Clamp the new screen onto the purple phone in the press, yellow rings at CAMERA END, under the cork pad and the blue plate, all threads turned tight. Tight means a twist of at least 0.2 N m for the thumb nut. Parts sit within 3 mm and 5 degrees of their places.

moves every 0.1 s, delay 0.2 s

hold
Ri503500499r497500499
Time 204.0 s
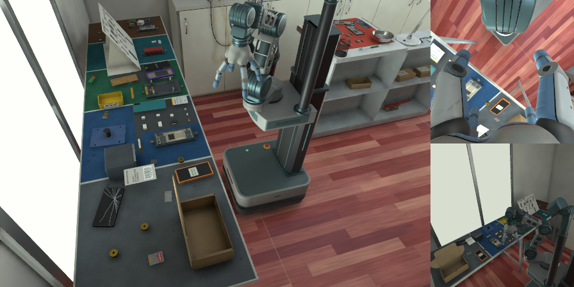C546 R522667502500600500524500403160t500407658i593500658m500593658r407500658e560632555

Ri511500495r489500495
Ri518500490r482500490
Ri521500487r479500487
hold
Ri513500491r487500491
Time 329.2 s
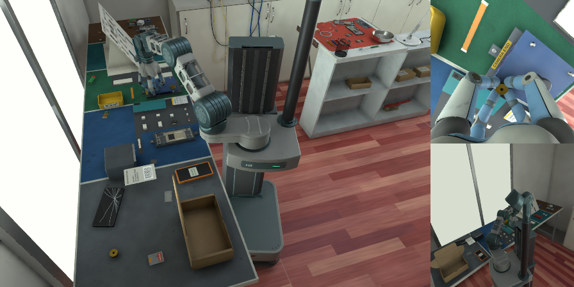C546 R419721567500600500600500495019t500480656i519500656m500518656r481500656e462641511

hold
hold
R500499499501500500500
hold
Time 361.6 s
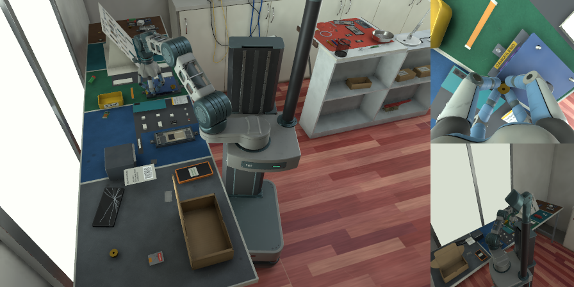C546 R418722566500600500599500513018t500483656i521500656m500520656r483500656e462640511

R501501501500500500500t500510495i483500492m500483491r515500492
R501500501500495500500t500500501i501500500m500501500r501500500
R501500502500475500500t500498500i502500500m500502500r498500500
R501501502500455500500t500496500i504500500m500504500r496500500
R501501502500444500500
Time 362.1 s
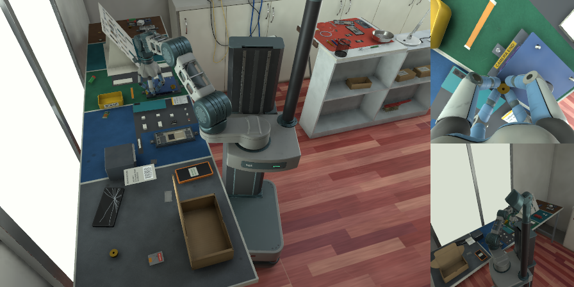C546 R418722566500600500599500515020t500482656i522500656m500521656r483500656e462640511

R501501501500445500500i503500500m500503500
R500500499500464500500r499500499
Ri502500500m500502500
Ri502500500m500502500
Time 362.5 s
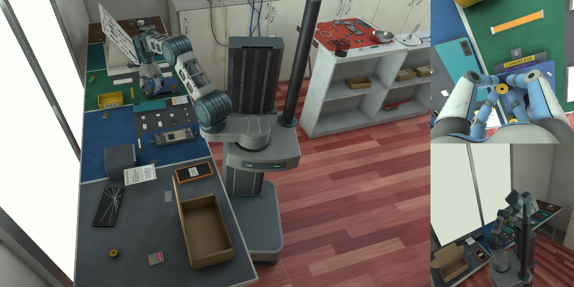C546 R419722567500600500565500576027t500478656i525500656m500524656r478500656e462639512

R500500500500500500500i501500500
Rm500501500
Rm500499500
Rt500502501i498500501m500498501r500500502
R500500500500502500500
R500500500500503500500t500502501i498500501m500498501r501500502
R500501500500505500500t500498501i497500501m500496501r503500501
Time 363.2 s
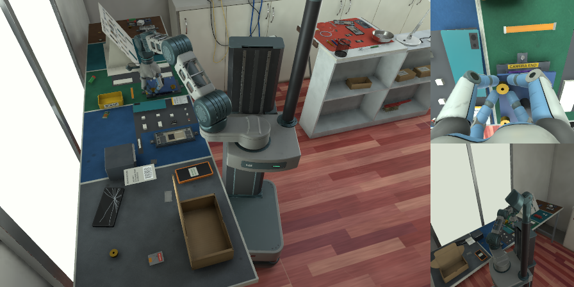C546 R418722566500600500555500583028t500478656i527500656m500526656r478500656e462639512

R500501501500508500500t500498500i496500500r505500500
R500501501500514500500i496500500m500495500r505500500
R500502500500524500500i495500500m500499500r501500500
R499502500500536500500t500505498i494500497m500493497r507500496
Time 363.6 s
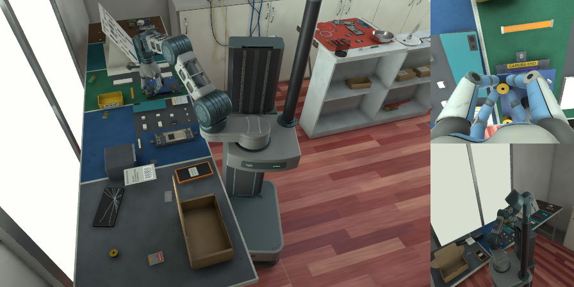C546 R419721566500600500561500579026t500477658i523500657m500522658r479500658e462639512

R499502499500544500500t500513494i481500490m500481490r521500488
R500502499500547500500t500521489i471500481m500470481r533500479
R500501499500537500500t500521488i468500479m500468479r535500477
R499501500500520500500
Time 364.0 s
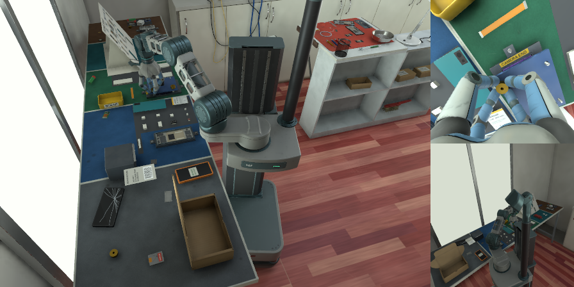C546 R419722567500600500590500544021t500479656i520500657m500519657r481500658e462640512

Rr533500478
Ri469500480
hold
R500500500500504501500
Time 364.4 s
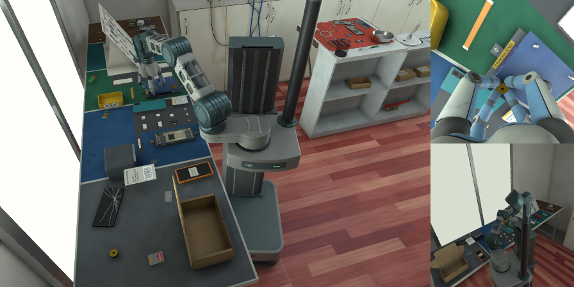C546 R419722566500600500599499511019t500481656i520500656m500518656r482500657e462640511

R500500500500523501500
R500500500500539500500
R500500500500532500500
hold
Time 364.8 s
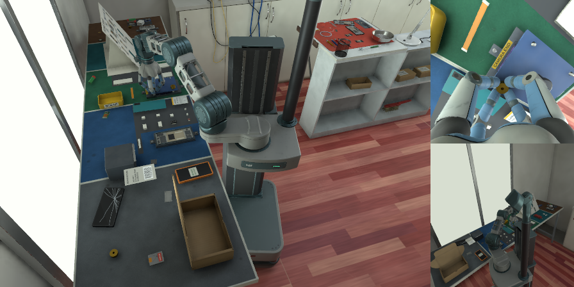C546 R419722566500600500600500499018t500481656i520500656m500518656r482500657e462640511

R500501501500504500500
hold
hold
Rt500510495i482500491m500483491r517500491
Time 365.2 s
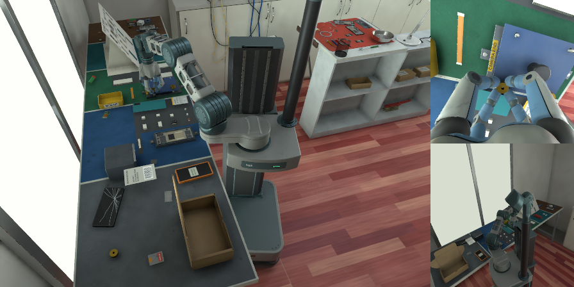C546 R418722566500600500596500473019t500480656i521500657m500518656r483500657e462641511

Rt500499500i499500500m500499500r499500500
Rt500498500i502500500m500502500r498500500
Rt500496500i504500500m500504500r496500500
Rt500494500i507500500m500508500r491500499
Rt500492501i509500500m500509500r490500499
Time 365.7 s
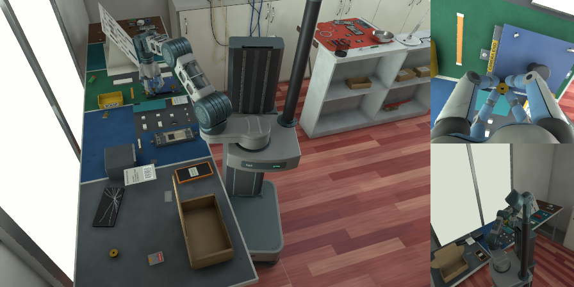C546 R419722566500600500596500472023t500478656i522500657m500520657r480500658e462641511

Rt500495501i509500501m500510501r492500500
Rt500498501i508500501m500509501r497500500
Rt500497501m500505501r499500500
Rt500502500i495500499m500494499r506500499
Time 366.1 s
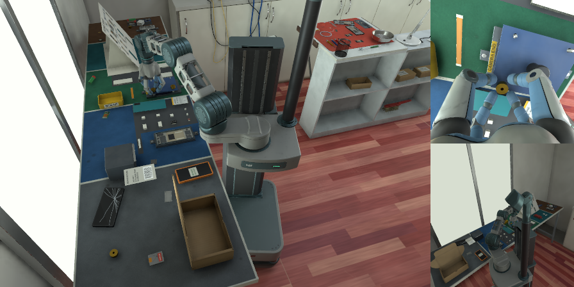C546 R419722567500600500596500471037t500472656i529500656m500528656r471500657e462641511

Rt500506498i486500496m500485496r513500496
Rt500512495i479500492m500478491r519500492
Rm500481492
R499498499500498500500t500493503i508500504m500507503r490500504
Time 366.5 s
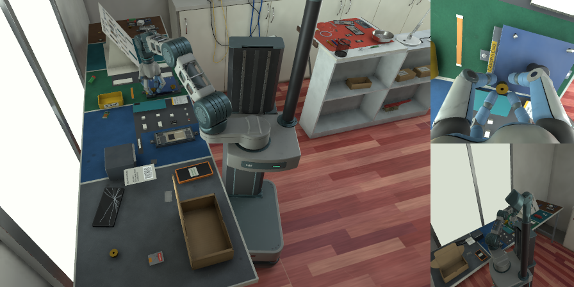C546 R419722567500600500596500471036t500473656i527500656m500528657r475500656e462641511

R499485493500487500500t500490504i511500505m500512505r488500504
R499472483500474500500t500490504i512500505m500514505r486500505
R500468467500462500500t500497501i506500502m500506502r494500502
R500472454500455500500t500501500i501500500m500501500r499500500
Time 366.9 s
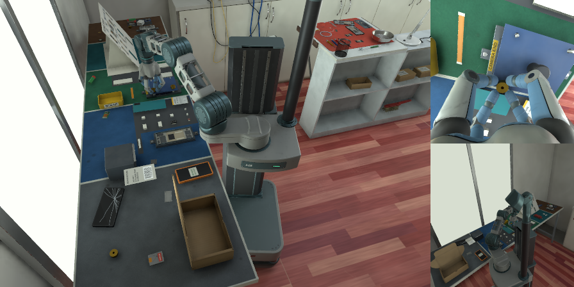C546 R418720566500600500598500478033t500473657i526500656m500525656r475500656e462640510

R500476447500452500500i498500499m500498499r502500499
R500478445500451500500
R500479445500451499500
R500481445499451499500r501500500
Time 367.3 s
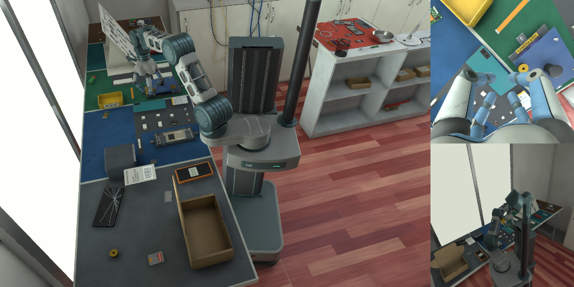C546 R418708549499600501593500537041t500470658i531500658m500530658r469500658e466629496

R499484444499451499500
R500486444500452499500
R500488443500452499500
R500490442499451499500
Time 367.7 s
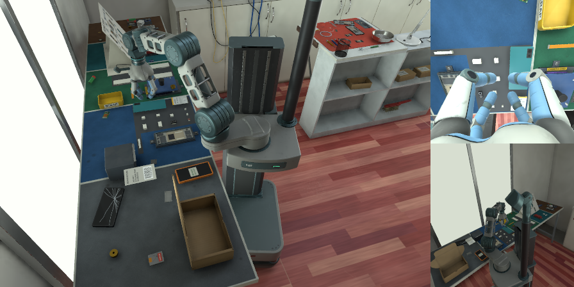C546 R418700526499600500546500589040t500470658i530500658m500530657r470500658e472621479

R499491443499451500500
R500491443499451500500
R500491442500452499500
R500491442500452499500
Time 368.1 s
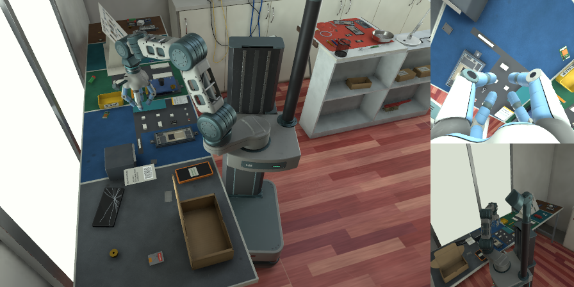C546 R418696502499600500478500597040t500470658i530500658m500530657r470500658e478616464

R500492443500452500500
R500493443499451500500
R500495442499451499500e508499477
R499496442500451499500
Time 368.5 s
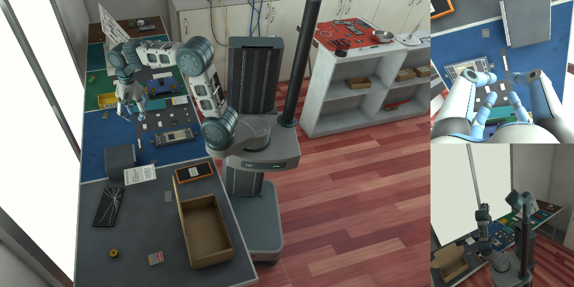C546 R418692478499600501420499560040t500470658i530500658m500530657r470500658e485614453

R499498442500452500500
R500499443500452500500
R500500442499451500500
R500500441499451500500
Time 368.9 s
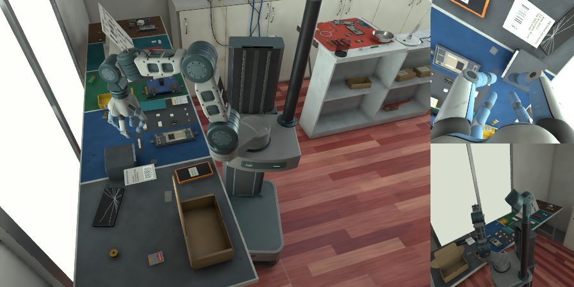C546 R417690453500600500400500494040t500470658i530500658m500530657r470500658e488613444

R500500442500452500500
R499500443500452500500
R500501442500451500500
R500503442499451500500
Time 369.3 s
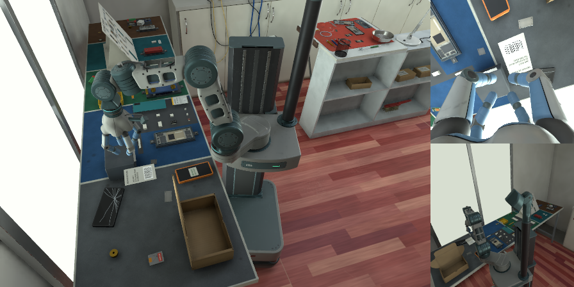C546 R417690429500600500428500431040t500470658i530500658m500530657r470500658e488614437

R499507442499452500500
R499511443499452500500
R500516445499452500500
R500520446499451500500
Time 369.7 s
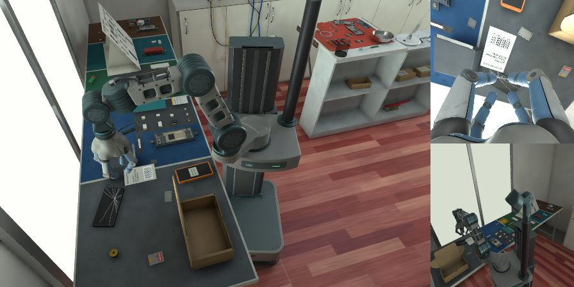C546 R417692405500600500490500400040t500470658i530500658m500530657r470500658e483616429

R500524447499451501500
R499526448499452501500
R500526449499452501500
R499526450499452500500
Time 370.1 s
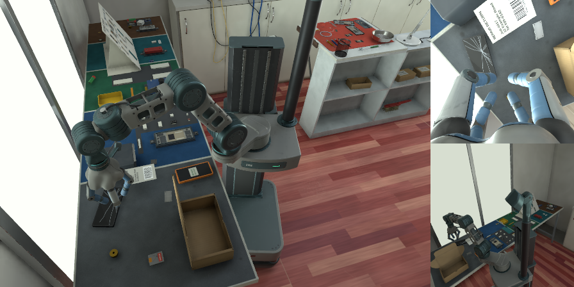C546 R417700382501600500557500418040t500470658i530500658m500530657r470500658e477622419

R499526452500454500500
R499527456499457501500
R499526468499464501500
R499523482499473501500
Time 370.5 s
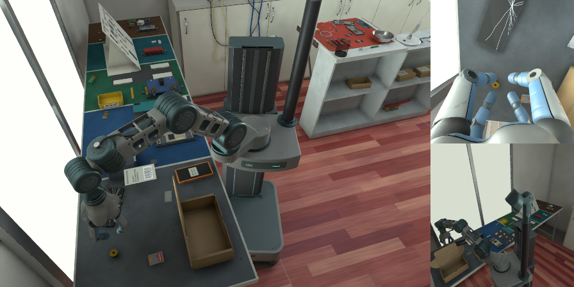C546 R417710361501600501596499473040t500470658i530500658m500530657r470500658e470634407

R498514493499485500500
hold
hold
hold
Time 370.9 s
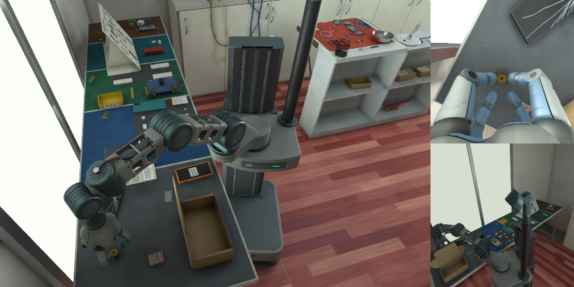C546 R416720351500600501599500514040t500470658i530500658m500530657r470500658e467642401

hold
R499510501
R499519502
R499522502
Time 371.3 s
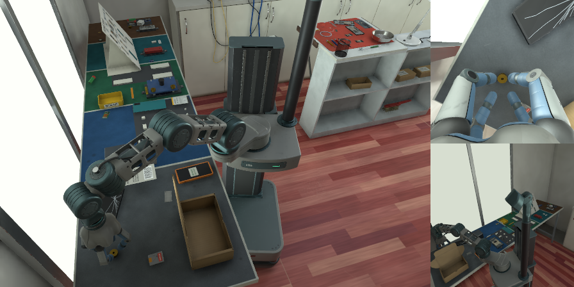C546 R416720351500600500599500514040t500470658i530500658m500530657r470500658e467642401

R499517501500500501500
R500512501
R500508500
hold
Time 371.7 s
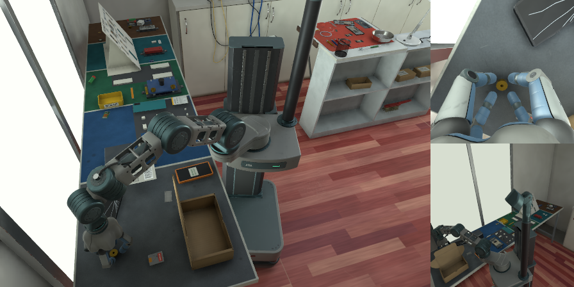C546 R416727352500600500599500514040t500470658i530500658m500530657r470500658e466644401

hold
R500500499
hold
hold
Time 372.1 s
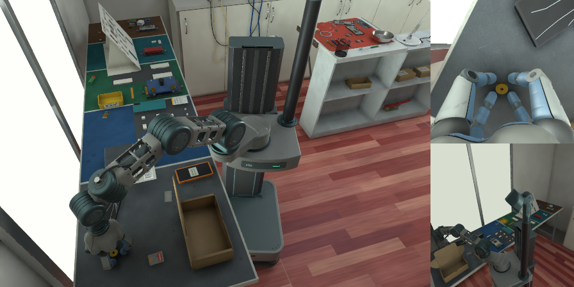C546 R416729352500600500599500514040t500470658i530500658m500530657r470500658e466645400

Rt500506500i494500500m500495500r505500500
hold
Rt500506500m500495500r505500500
Rt500506500i494500500m500495500r505500500
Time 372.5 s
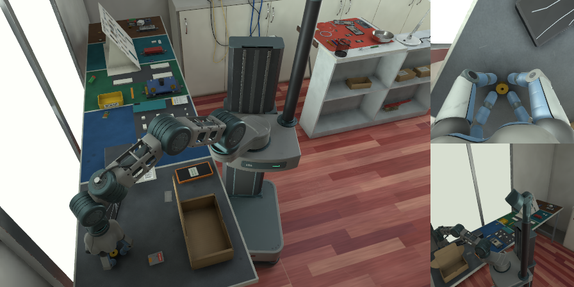C546 R416730352500600500599500514035t500473658i527500658m500528657r472500658e466645400

Rt500506500i494500500m500495500r505500500
Rt500506500i494500500m500495500r505500500
Rt500501500i494500500m500498500r505500500
Rt500505497i494500497m500494497r506500497
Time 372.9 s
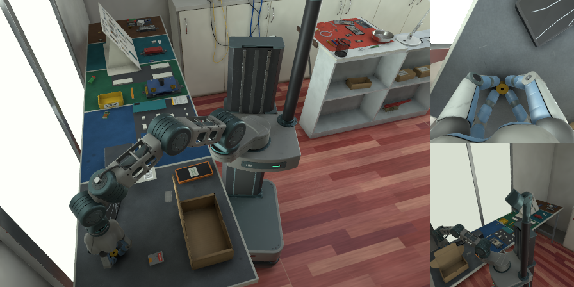C546 R416730352500600500599500514023t500480658i521500658m500522658r478500658e466645400

Rt500512493i483500491m500483491r517500491
Rt500519489i474500483m500473484r527500483
Rt500520489i471500481m500470482r529500482
Ri472500482
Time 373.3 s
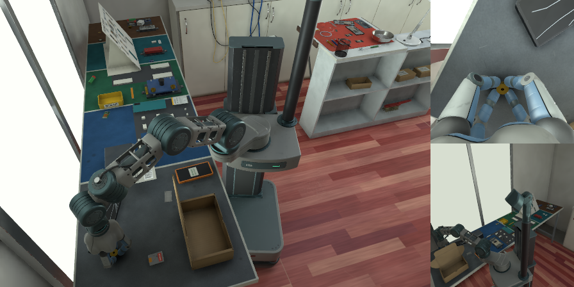C546 R416730352500600500599500514020t500482657i519500658m500521657r480500657e466645400

hold
hold
R500485500
R501470501
R503457504
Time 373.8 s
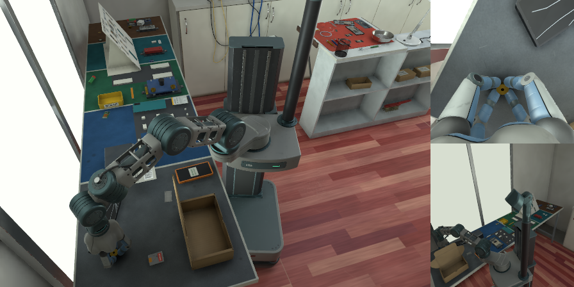C546 R416729352500600500599500514019t500483657i518500657m500520657r480500657e466645400

R505453508500499500500
R507455513500498500500
R509462516500498499500
R509470515
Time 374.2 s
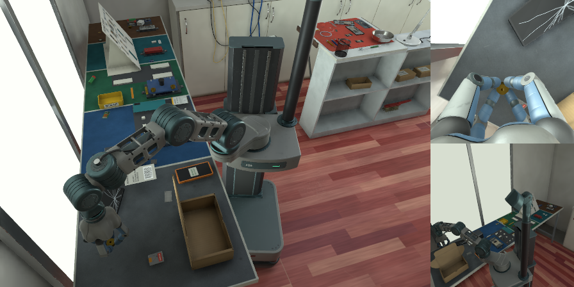C546 R417712354499600500599501515019t500483657i518500657m500520657r480500657e469638403

R506478511501499500500
R504488506
R502496502
R500499500500500499500
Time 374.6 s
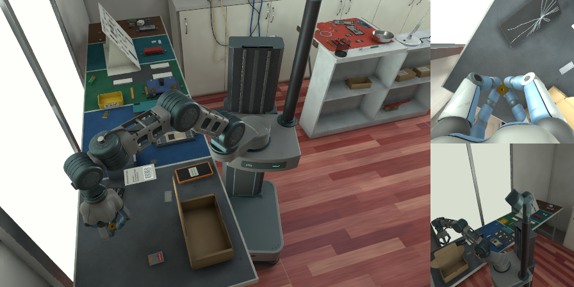C546 R420700360499600500599501517019t500483657i518500657m500520657r480500657e473630409

hold
hold
Rt500518490
B499500500
